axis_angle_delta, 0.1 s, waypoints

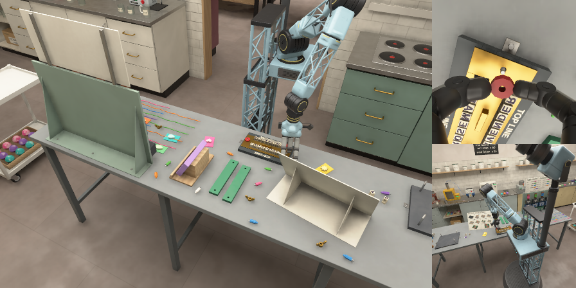R 214 -492 68, 1 0 -100, 29 -96 0, 24, tips 0 -27 158, 30 119 162, 0 21 160, -30 119 162. Base. Camera 403 -1766 1192, -32 68 -66, 91 42 -1

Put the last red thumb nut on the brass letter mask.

position: 0.0 0.0 -0.9; rotation: -0.99 -0.14 -0.04 0.6; gripper: 1.0; thumb: 0.0 0.3 -0.1; index: 0.0 0.4 -0.3; middle: 0.0 -0.7 -0.3; ring: 0.0 0.0 -0.1
base: 0.1 0.0 0.0
